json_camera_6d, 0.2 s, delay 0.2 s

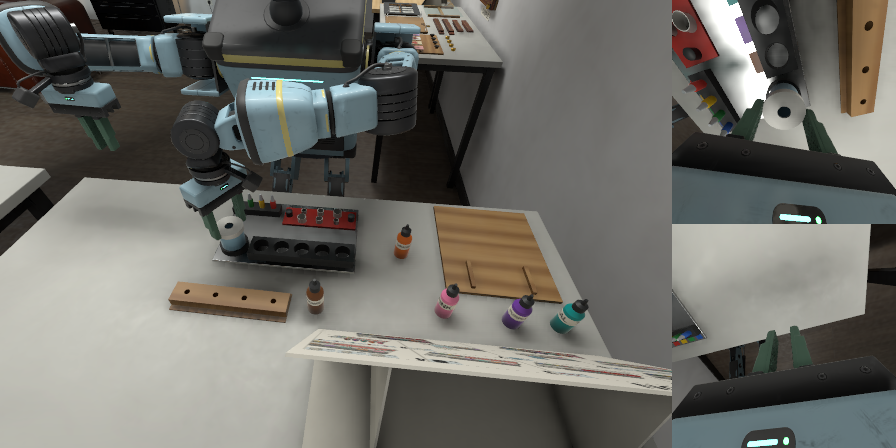R -489 -172 683, -2 71 71, -99 -12 9, 19. L -219 0 651, -2 71 70, -58 57 -58, 55. Base. Camera 543, 2 -70 -71
{"right": {"position": [-0.489, -0.172, 0.683], "rotation": [-0.147, 0.697, -0.702, -0.989, -0.115, 0.092], "gripper": 0.019}, "left": {"position": [-0.219, 0.000, 0.651], "rotation": [0.815, 0.419, -0.401, -0.580, 0.567, -0.585], "gripper": 0.055}, "base": [0.000, 0.000, 0.000]}

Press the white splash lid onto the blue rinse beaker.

{"right": {"position": [-0.489, -0.171, 0.682], "rotation": [-0.147, 0.698, -0.701, -0.989, -0.115, 0.093], "gripper": 0.019}, "left": {"position": [-0.219, -0.001, 0.652], "rotation": [0.815, 0.423, -0.397, -0.580, 0.572, -0.580], "gripper": 0.071}, "base": [0.000, 0.000, 0.000]}
